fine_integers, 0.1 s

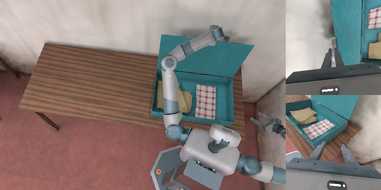R 536 -278 1017, 43 66 -61, 84 -54 0, 69. L 781 308 1368, 57 20 -80, -76 -26 -60, 13. Base. Camera -368 256 2601, 38 19 -91, 46 -89 1
53609,-27820,101702,-21923,-11967,-10699,6903,78052,30751,136798,-20932,14962,-4935,1317,0,0,0

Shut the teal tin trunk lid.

53608,-27818,101731,-21931,-11976,-10707,6903,75116,29805,136869,-20881,14918,-5009,1272,8,-2,-2
